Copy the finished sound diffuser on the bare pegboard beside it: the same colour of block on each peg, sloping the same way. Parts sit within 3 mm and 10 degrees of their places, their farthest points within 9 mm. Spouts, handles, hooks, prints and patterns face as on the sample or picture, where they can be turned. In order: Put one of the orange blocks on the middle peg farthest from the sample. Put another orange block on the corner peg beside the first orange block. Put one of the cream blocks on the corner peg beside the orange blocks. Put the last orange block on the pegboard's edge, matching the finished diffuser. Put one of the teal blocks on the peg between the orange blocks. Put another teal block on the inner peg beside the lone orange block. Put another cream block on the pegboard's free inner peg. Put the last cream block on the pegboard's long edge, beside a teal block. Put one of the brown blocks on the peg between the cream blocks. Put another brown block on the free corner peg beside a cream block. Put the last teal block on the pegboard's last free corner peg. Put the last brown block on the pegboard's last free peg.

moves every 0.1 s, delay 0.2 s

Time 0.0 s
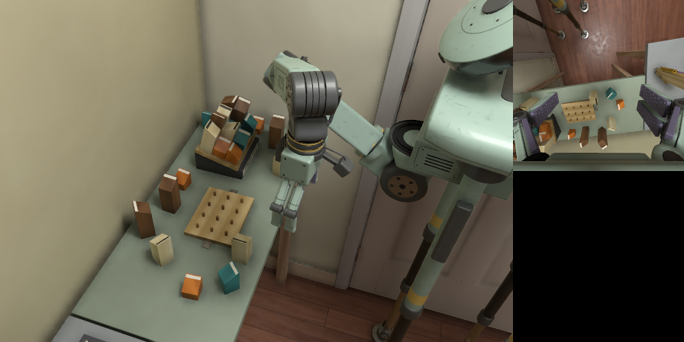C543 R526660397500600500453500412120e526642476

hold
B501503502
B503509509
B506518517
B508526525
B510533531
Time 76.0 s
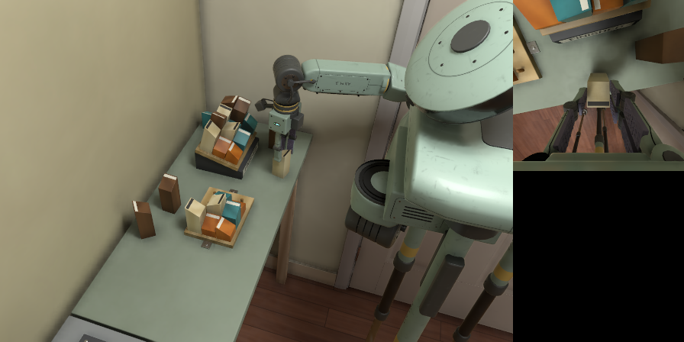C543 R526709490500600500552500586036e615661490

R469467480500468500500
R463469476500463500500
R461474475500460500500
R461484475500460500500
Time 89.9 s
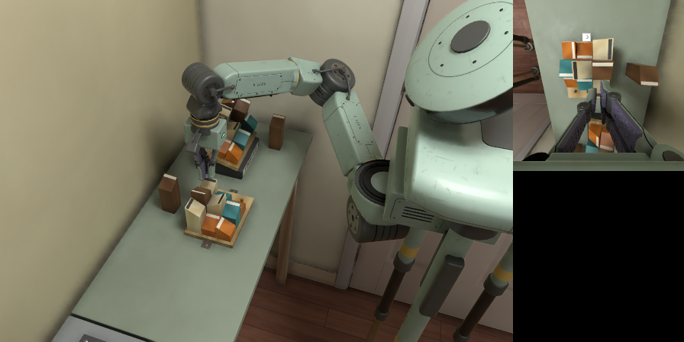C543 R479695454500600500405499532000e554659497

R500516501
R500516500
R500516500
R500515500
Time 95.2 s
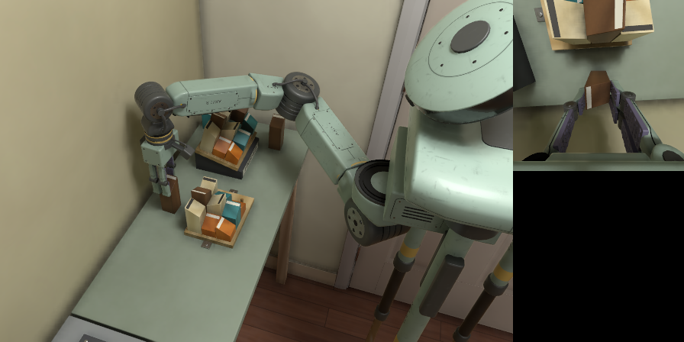C543 R452708458500600500461500408036e533666492

R509461504500513500500
R516453506500523500500
R521453508500532500500
R524457510500538499500
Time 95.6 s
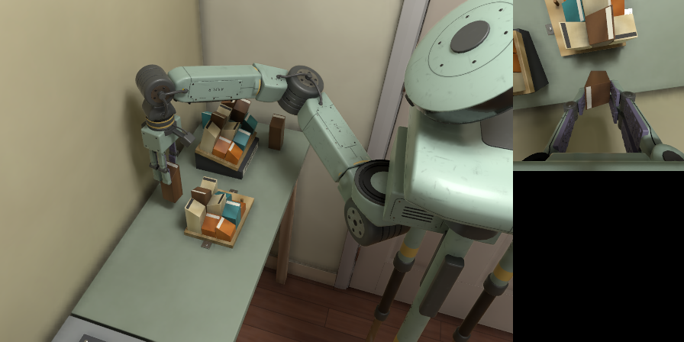C543 R455693459500600500445500417036e536658490

R525465511500539499500
R526480511500540500500
R526491511500541500500
R526498511499540500500
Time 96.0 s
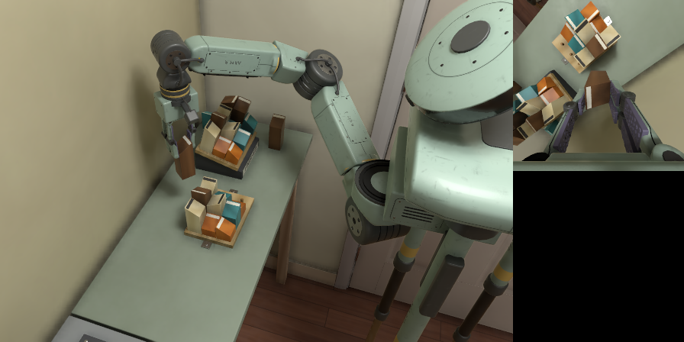C543 R466679463500600501408500460036e547647490

R525501511499539499500e527497506
R523509510500535499500e524504508
R518519508500528500500e521505507
R511531505500518500500e517508507
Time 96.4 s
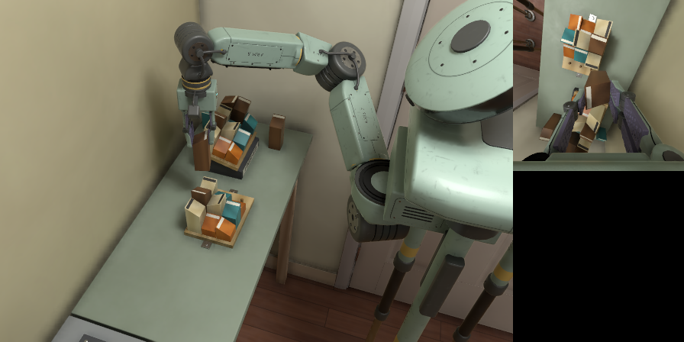C543 R477680468500600500401500515036e559645492

R506537502500509500500
R502530500500503500500
R500518500500501500500
R500507500
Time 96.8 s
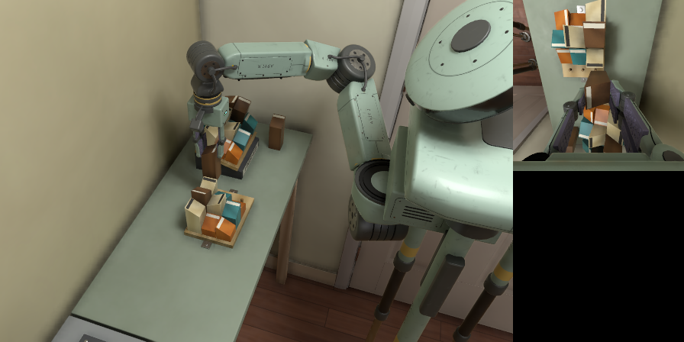C543 R480694469500600500405500532036e565649495

hold
hold
hold
R501503497
R503507494
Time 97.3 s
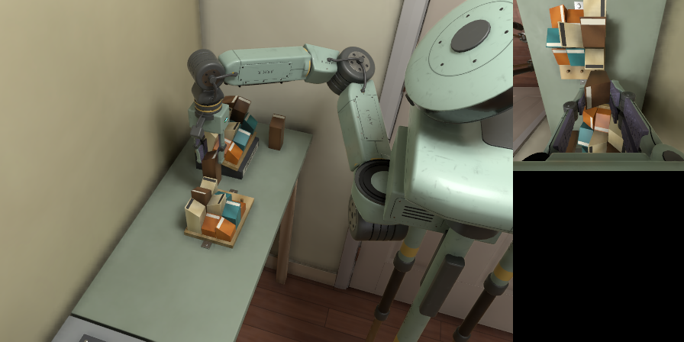C543 R480695469500600500405500532036e565650495

R503511493
R503513494
R502514497
R501514499
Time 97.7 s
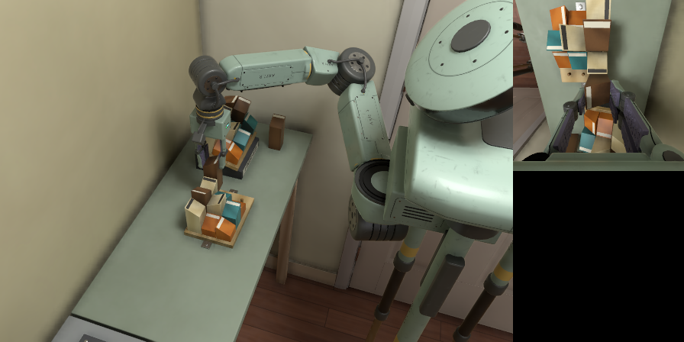C543 R481700466500600501405500532036e565652496

R500514499
R500513500
R500514500
R500516500
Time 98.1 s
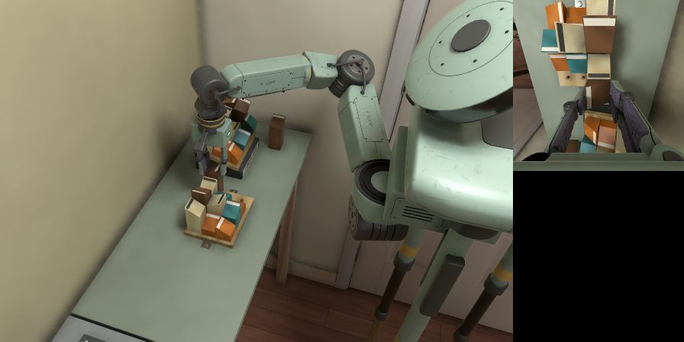C543 R481704466499600500405499532036e566654497

R500515500
hold
R500510501
R500504501
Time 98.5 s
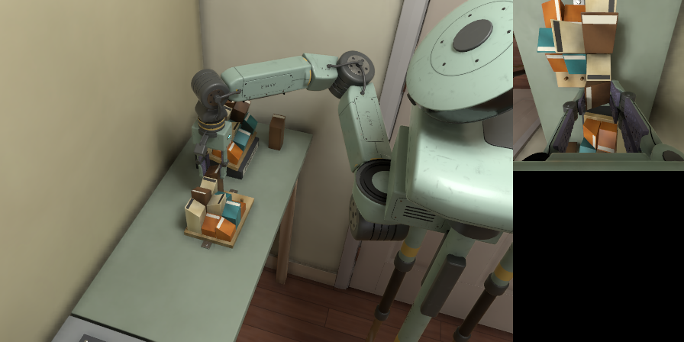C543 R481705466499600501405499532037e565654497

R500499501
R500496500
hold
R501496500
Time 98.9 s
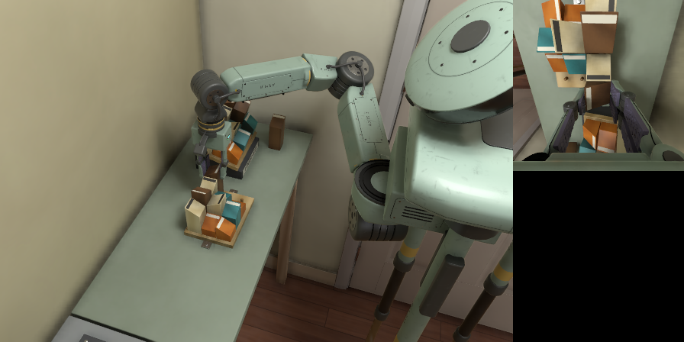C543 R481705466500600500405500532036e565655497

hold
hold
R500499500500500500510
R500498501500500500508
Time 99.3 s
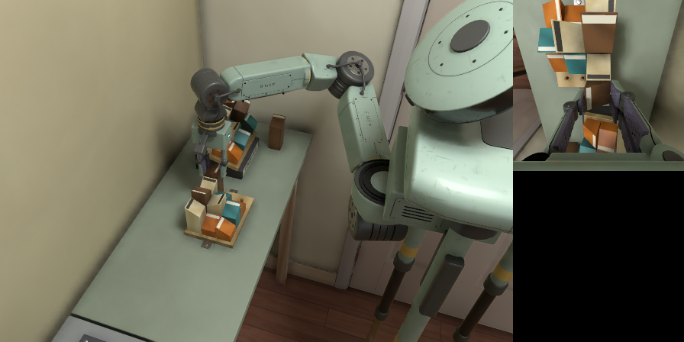C543 R481705466500600500405499532036e566654497

R500491501
R500483500
R500478499
R500478500
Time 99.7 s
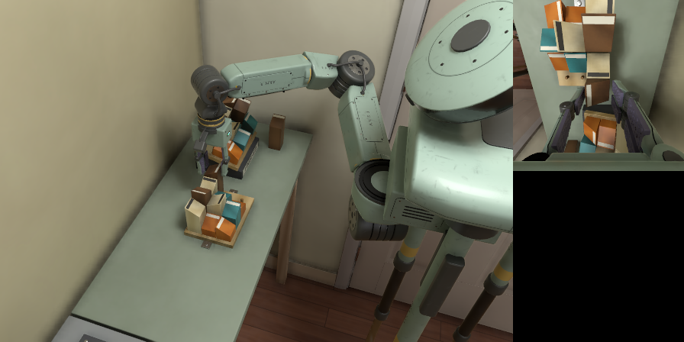C543 R481701467499600500405499532044e566653497

R499487500
R497496501500500499460
R493500501500500499460
R490500501500500500460
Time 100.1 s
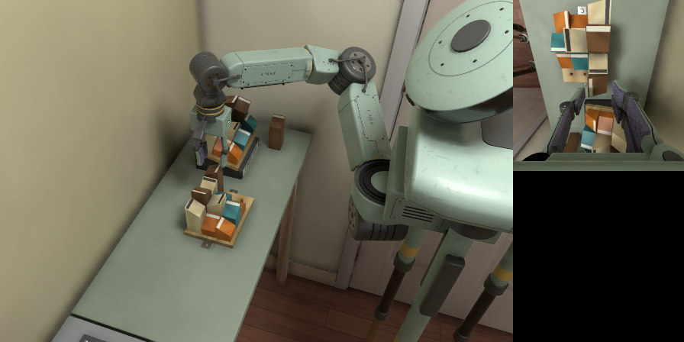C543 R480695467500600500405500532040e565650495

R489500502500500500463
R490501502
R492500501
R495501500
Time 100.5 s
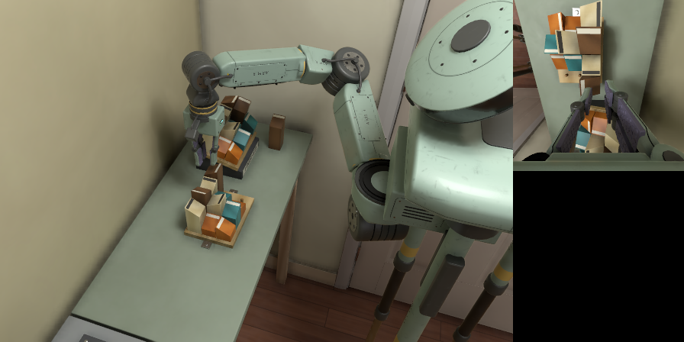C543 R476695467500600500405500532012e561650495

R498506501
R500513501
R500516500
R500516499
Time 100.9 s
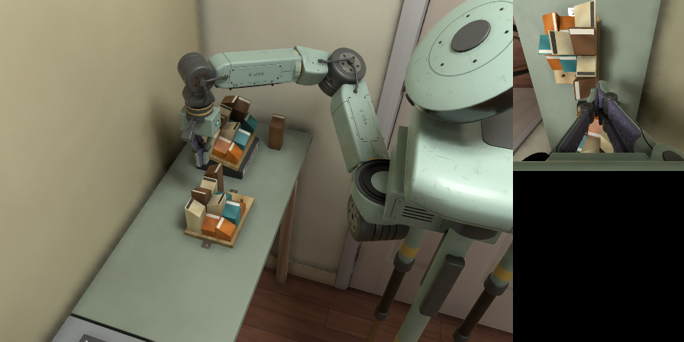C543 R475698468500600500405500532000e559652495

R500515500
R500515500
R501512500
R501511500
